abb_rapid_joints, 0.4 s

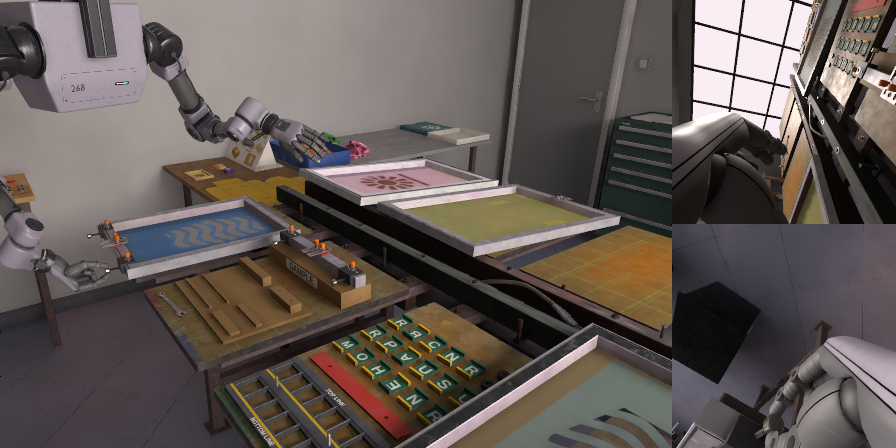R joints -51 2 108 67 -56 76, 86 -84 13, 39 92 0, -6 3 -100, 3, tips 14 32 124, 21 57 125, 5 43 73, -11 40 64, -27 38 58. L joints -24 35 132 -11 -51 4, 427 413 282, 42 53 -74, -90 36 -26, 96, tips 15 12 123, 26 -105 124, 5 -106 125, -16 -106 122, -40 -102 103. Torso joints 707. Base. Camera 1378 -776 668, -54 76 -36, 81 58 0
T_ROB_R: MoveAbsJ [-51.1,2.3,107.9,66.9,-55.6,76.1], vmax, fine, tool0;
T_ROB_R: g_MoveTo 3.3;
T_ROB_R: Set_thumb [13.7,32.0,123.9];
T_ROB_R: Set_index [21.3,57.2,125.2];
T_ROB_R: Set_middle [5.0,43.3,72.6];
T_ROB_R: Set_ring [-11.4,40.3,64.0];
T_ROB_R: Set_little [-27.1,37.5,57.7];
T_ROB_L: MoveAbsJ [-23.9,35.0,132.2,-10.6,-51.5,3.7], vmax, fine, tool0;
T_ROB_L: g_MoveTo 96.0;
T_ROB_L: Set_thumb [15.0,12.0,123.1];
T_ROB_L: Set_index [25.9,-105.4,124.4];
T_ROB_L: Set_middle [5.0,-106.2,125.3];
T_ROB_L: Set_ring [-16.1,-106.3,121.7];
T_ROB_L: Set_little [-39.7,-102.0,103.2];
Set_torso [706.8];
Set_base [0.0,0.0,0.0];

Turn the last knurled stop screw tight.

T_ROB_R: MoveAbsJ [-49.2,3.4,107.9,65.9,-62.2,86.4], vmax, fine, tool0;
T_ROB_R: g_MoveTo 0.0;
T_ROB_R: Set_thumb [16.4,43.2,120.8];
T_ROB_R: Set_index [20.3,44.3,120.2];
T_ROB_R: Set_middle [5.0,43.3,68.7];
T_ROB_R: Set_ring [-11.4,40.4,59.6];
T_ROB_R: Set_little [-27.1,37.5,54.9];
T_ROB_L: MoveAbsJ [-23.9,35.0,132.2,-10.6,-51.4,3.8], vmax, fine, tool0;
